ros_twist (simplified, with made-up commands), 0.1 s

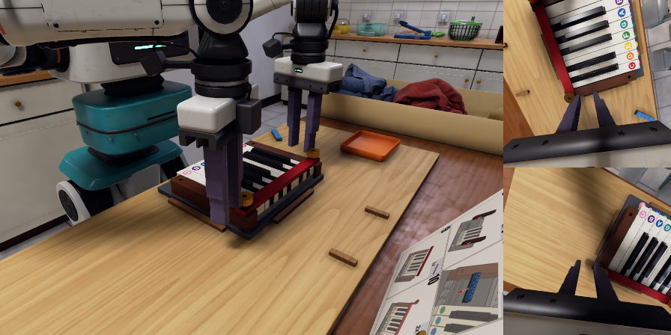R 509 -174 887, -1 0 -100, -28 96 0, 32. L 473 99 886, 0 0 -100, -99 16 0, 31. Base. Camera 767 -443 1145, -55 70 -46, 79 62 0

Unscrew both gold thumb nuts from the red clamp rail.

right_twist: {linear: {x: 0.085, y: 0.017, z: 0.002}, angular: {x: 0.00, y: 0.00, z: 0.00}}
right_gripper: {position: 0.032}
left_twist: {linear: {x: -0.025, y: -0.083, z: 0.003}, angular: {x: 0.00, y: 0.00, z: 0.00}}
left_gripper: {position: 0.032}
cmd_vel: {linear: {x: 0.000, y: 0.000}, angular: {z: 0.00}}
